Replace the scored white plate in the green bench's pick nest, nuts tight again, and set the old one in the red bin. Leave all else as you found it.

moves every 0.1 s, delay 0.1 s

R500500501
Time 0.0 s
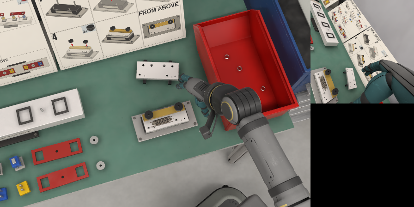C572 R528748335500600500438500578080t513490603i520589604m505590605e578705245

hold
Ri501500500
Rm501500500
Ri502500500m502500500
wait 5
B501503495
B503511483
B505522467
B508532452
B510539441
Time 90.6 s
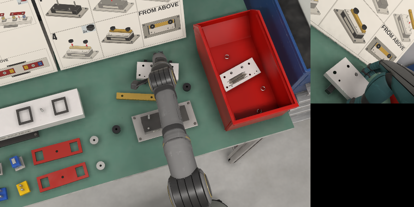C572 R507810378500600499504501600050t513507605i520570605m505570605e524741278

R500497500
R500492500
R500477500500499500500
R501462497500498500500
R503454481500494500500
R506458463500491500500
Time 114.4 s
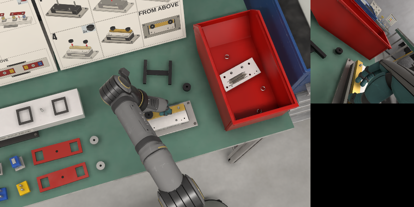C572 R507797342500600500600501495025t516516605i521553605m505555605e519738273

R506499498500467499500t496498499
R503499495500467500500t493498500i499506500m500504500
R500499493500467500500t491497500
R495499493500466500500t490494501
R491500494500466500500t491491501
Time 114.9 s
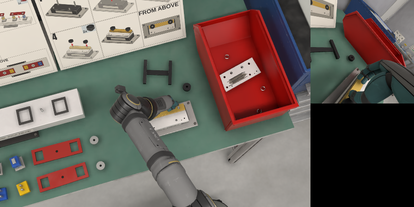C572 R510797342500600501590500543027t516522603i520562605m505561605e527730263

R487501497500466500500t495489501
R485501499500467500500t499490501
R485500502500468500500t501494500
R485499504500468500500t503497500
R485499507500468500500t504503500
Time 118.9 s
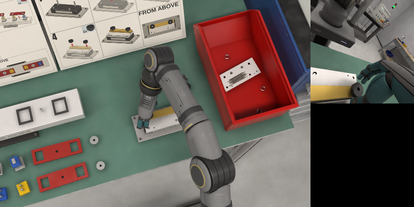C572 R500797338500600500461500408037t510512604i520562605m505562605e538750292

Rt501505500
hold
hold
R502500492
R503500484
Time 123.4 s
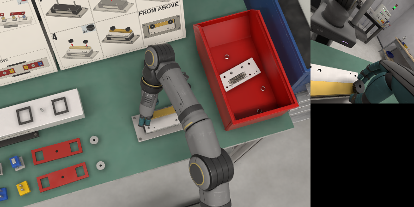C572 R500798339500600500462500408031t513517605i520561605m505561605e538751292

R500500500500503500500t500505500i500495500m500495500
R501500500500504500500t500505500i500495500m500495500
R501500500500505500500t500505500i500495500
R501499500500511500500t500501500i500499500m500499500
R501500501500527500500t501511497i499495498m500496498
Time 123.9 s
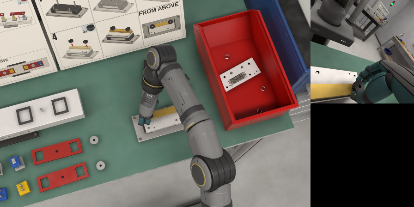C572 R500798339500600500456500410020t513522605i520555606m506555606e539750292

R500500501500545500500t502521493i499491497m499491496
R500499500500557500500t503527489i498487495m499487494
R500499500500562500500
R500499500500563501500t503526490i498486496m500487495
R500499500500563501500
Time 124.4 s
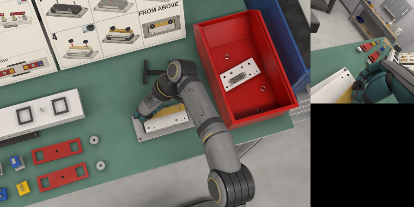C572 R500798339501600499407501463017t513524604i520554605m505554605e546738281

R500499500500563501500t503526489
R501499500500563500500
R501499500501563500500
R501499500501562499500
R501499500501555500500t505526489i497487495
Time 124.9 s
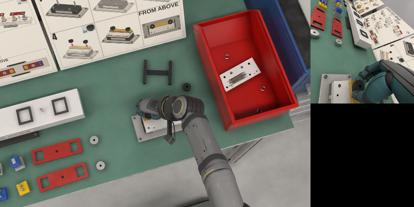C572 R500798339500600499418500557017t511524604i521553605m506555605e545725258

R500499500501547500500
R500499501500542500500
R500499501500541500500t506525490m499486494
R500499501500541500500
R500499501501542499500
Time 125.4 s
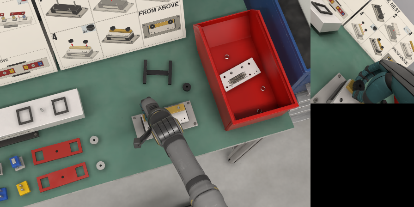C572 R500798338499600499475501597017t511525604i521554605m506555605e542723248

R500499501500549499500
R501499501501554498500
R501499501501548498500t508525490i497486495
R501499501501537498500
R501499501500527499500t510525490m498485493
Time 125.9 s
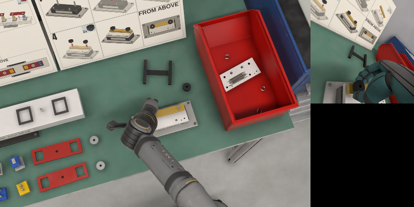C572 R500798339499600500545500589017t509525604i521553605m507556605e537724254

R501499500500497500500
Rt512526489i496487495
hold
hold
hold
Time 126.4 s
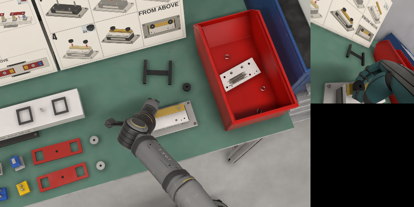C572 R500798339499600500547500588017t511524604i521554605m505555605e537725256

Rt509521492i498489496m500488495
R501498500t504508498i499496499m500495499
R501496500t500499500i500501500m500501500
R501494500500499500500t500499500
R501491500500488500500t500499500i500502500m499502500
R502489501500476500500t500498500i500502500m500502500
R508487507499466500500t500495500i500504500m500505500
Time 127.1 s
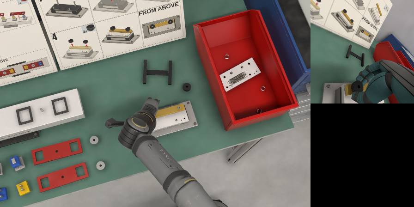C572 R500796339499600500543500590022t511522604i521556606m505557605e537724254

R517487515499463499500t501490500i499510500m500510500
R531490528500470499500t502489500i499511500m500511500
R544494539501480500500m500507500
R551497546501488500500
R554501547501492500500
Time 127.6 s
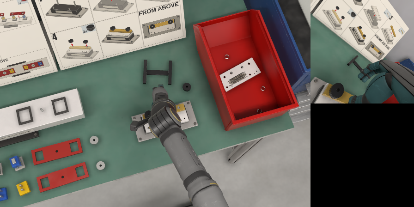C572 R509792347500600499498501600043t512512604i520567606m505568606e542723251

R550509544501494500500
R544519538500495500500
R529529525
R514533512
R503525504
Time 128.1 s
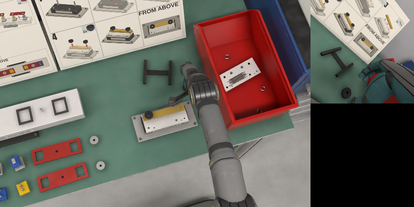C572 R530797364500600499489501599046t512510604i520568606m505569606e546728265

hold
R500504500
hold
hold
R500508500t500504500i500497500m500497500
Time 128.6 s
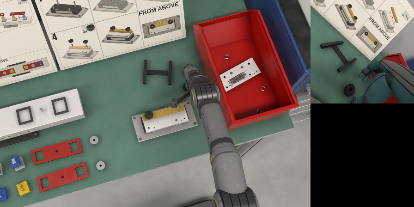C572 R530804365500600499488501599046t512510604i520568606m505569606e546729267

R499517500t500506500i500495500m500495500
R499521500m500495500
R499518500t500505500i500495500m500494500
R500511500t500504500i500494500m500494500
Rt500504500i500494500m500494500
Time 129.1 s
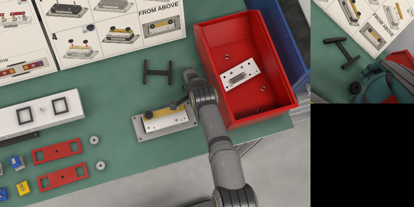C572 R530810365500600499488501599035t512515604i520564606m505563606e546730269

Rt500504500i500494500m500494500
Rt500504500i500494500m500494500
Rt500504500i500494500m500494500
Rt500504500i500494500m500494500
Rt500501499i500498499m500498499
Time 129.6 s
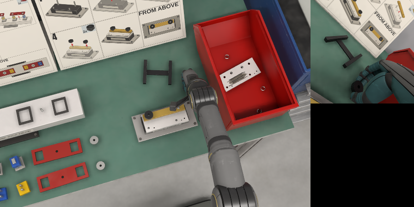C572 R530811365500600499488501599022t513520605i520555606m505555606e546730270

Rt501509498i499496498m500496498
Rt502516495i499493497m500494496
Rt502521494i499491497m500492496
Rt502519494
Rm500491497
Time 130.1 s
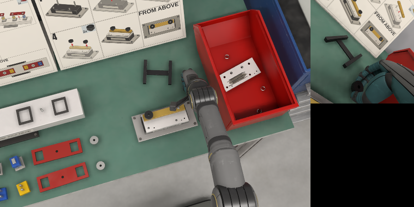C572 R530811365500600499488501599018t513522604i520553605m505553605e546730270

R500498500
R500493500
R500478500
R500463499501499500500
R498451494500493500500
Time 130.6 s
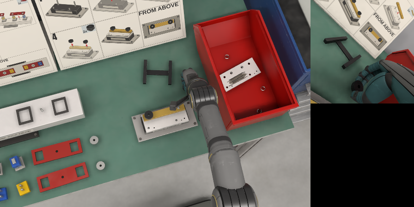C572 R530808365500600499488501599018t513522604i521553605m506553606e546729269

R496448487500486500500
R491459477500475500500
R488475468500466500500
R487490465500459500500
R487497467499455500500
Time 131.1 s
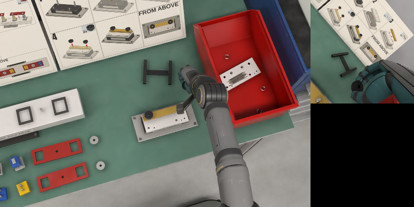C572 R527790358501600500463500593018t513522604i521553605m506553606e548725259

R489500473499452500500
R492501480499450501500
R495502487500448501500
R497502491499447501500
R498503494499447500500
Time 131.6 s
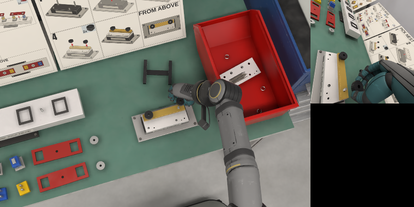C572 R523789346501600500411501545018t513522604i521553605m506553606e552726261

R499503497499447500500
R500503499499447500500
R501503500499448500500
R500503500500449500500
R500503500500452500500
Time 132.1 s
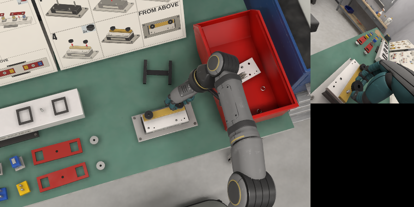C572 R522790345501600500406501465018t513522604i521553605m506553606e557738280

R500502500499458500500
R500502500499466500500
R500501500499479500500
R500501500500490500500
Rt503518495i497490497m499490495
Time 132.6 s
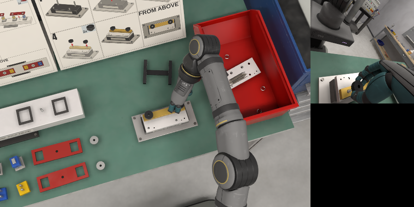C572 R522791345499600500443500418018t513522604i521553605m506553606e551750292

hold
hold
R500500500
R499501500m499492497
R499503501
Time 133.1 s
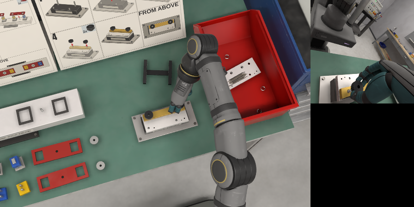C572 R522791345500600500445500417018t514522604i520553605m506552605e551751292

R499505501
R500507500
R501507500
R501506500
R500506500t500518494i499490497
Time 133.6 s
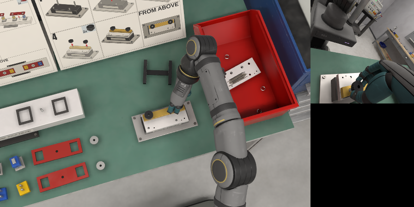C572 R522794345500600500445500417018t514522604i520553605m505552605e551751292

R500507500
R500506500
R501504500
hold
hold
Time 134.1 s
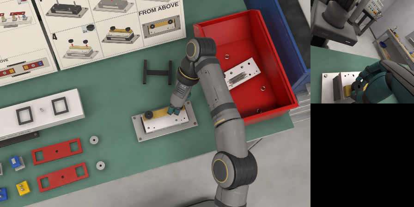C572 R522796345500600500445500417018t513522604i520553605m505553605e552751292

R500500500500504500500
R500500501500522500500
R501500501500543500500
R501500501500558500500
R501500501500563500500
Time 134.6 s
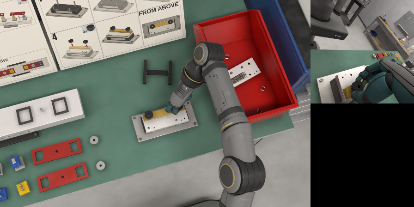C572 R522796345500600500421500439017t513522604i520553605m505553605e555747289

R501500501500565500500
R501500501500565500500
R501500501500565500500
R501500501500565500500
R502500501501565500500
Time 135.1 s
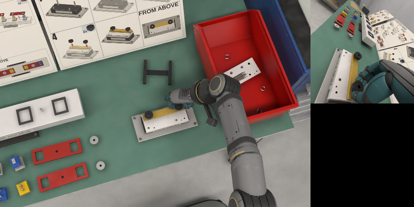C572 R522796345501600499405501533018t512522604i520553605m505553605e555730267

R502500501501563500500
R502501500501557500500
R502501500501550500500
R502500500500545500500
R501500500500543500500
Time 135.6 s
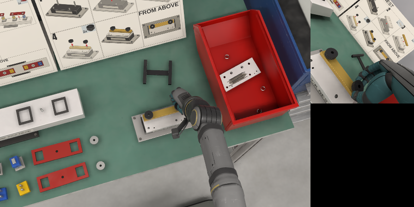C572 R523796345500600499466501594017t512523604i521554605m505553605e545723250

R501501500500542500500
R501501500500544499500
R501501500500550499500
R501500501500558499500
R502500501501563499500
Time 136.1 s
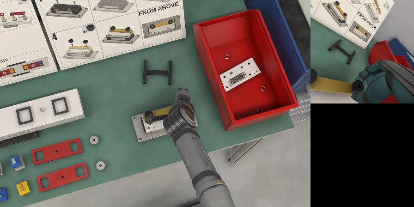C572 R523797345499600499535502594017t512523604i521554606m505553605e543723250

R502500501500565498500e493517549
R502500500500565498500
R501500500499566499500
R501500500499566499500
R501501500499565499500
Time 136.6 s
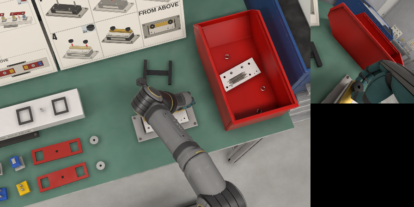C572 R523796345498600501598502521018t512522604i520553605m505553605e540730269

R501501499499565499500
R501501499499561499500t504518495
R500500499498543499500
hold
hold
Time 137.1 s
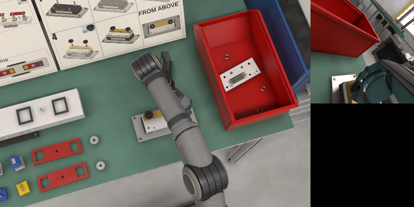C572 R523796345500600501580501441018t512522604i520552605m505553605e533745286

hold
hold
R509501502500489500500t502510498i499495499m500496499
R517501503500478500500t499500500i500499500m500500501
R522500505500470500500t500499500i500502500m500501500
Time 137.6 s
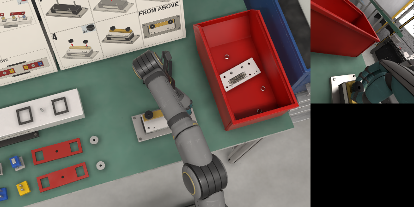C572 R523797345500600500583500444019t512520605i520551605m505552605e533746287

R521500506500468500500i501505500m500503500
R517500504500468500500t501506499i500505500m500504500
R513500502500467499500t499506499i500504500m500504500
R510499499500467499500t497503499i500508500m500508500
R506499497500467499500t495502499
